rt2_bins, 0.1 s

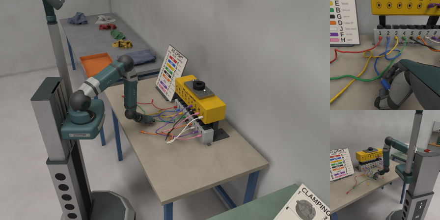R 377 368 820, -12 60 -79, 99 3 -13, 19, tips 17 22 106, 17 70 107, 6 44 74. Base. Camera 516 -1315 2060, 0 83 -56, 100 -1 -1

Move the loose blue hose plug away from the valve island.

0 128 128 128 128 128 128 219 128 128 128 128 128 128 128 128 128 128 128 128
